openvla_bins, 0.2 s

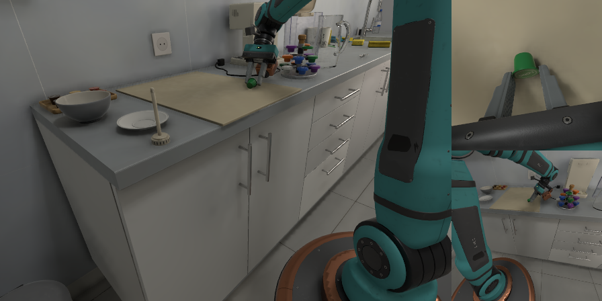R 94 -236 872, -25 97 -4, -88 -21 44, 33. Camera 1085, -3 -88 -47

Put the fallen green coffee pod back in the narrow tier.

128 126 127 129 128 128 73
